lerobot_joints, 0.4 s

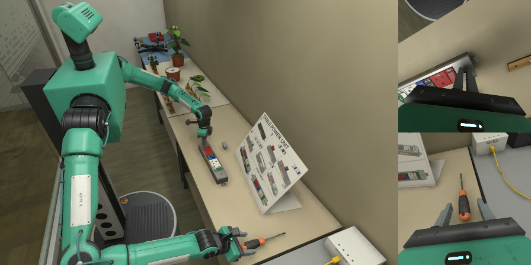R joints -8 58 -13 93 -126 17 1, 580 -516 58, 82 13 -56, 17 -99 1, 60. L joints 49 29 -73 98 55 -90 39, 521 96 61, -1 0 -100, 43 90 0, 8. Torso joints 735. Base. Camera 362 -911 942, 10 78 -62, 99 -16 -4
{"right_j1.pos": -8.2, "right_j2.pos": 57.5, "right_j3.pos": -12.5, "right_j4.pos": 93.0, "right_j5.pos": -126.2, "right_j6.pos": 16.7, "right_j7.pos": 0.9, "right_grip.pos": 55, "left_j1.pos": 48.9, "left_j2.pos": 28.5, "left_j3.pos": -73.3, "left_j4.pos": 98.3, "left_j5.pos": 54.8, "left_j6.pos": -90.1, "left_j7.pos": 38.9, "left_grip.pos": 7, "t1.pos": 735.0, "forward.pos": 0.0, "left.pos": 0.0, "turn_left.pos": 0.0}

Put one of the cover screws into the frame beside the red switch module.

{"right_j1.pos": -8.2, "right_j2.pos": 57.5, "right_j3.pos": -12.5, "right_j4.pos": 93.0, "right_j5.pos": -126.3, "right_j6.pos": 16.7, "right_j7.pos": 0.9, "right_grip.pos": 55, "left_j1.pos": 55.8, "left_j2.pos": 29.7, "left_j3.pos": -82.3, "left_j4.pos": 98.2, "left_j5.pos": 59.8, "left_j6.pos": -85.1, "left_j7.pos": -11.4, "left_grip.pos": 0, "t1.pos": 734.8, "forward.pos": 0.0, "left.pos": 0.0, "turn_left.pos": 0.0}
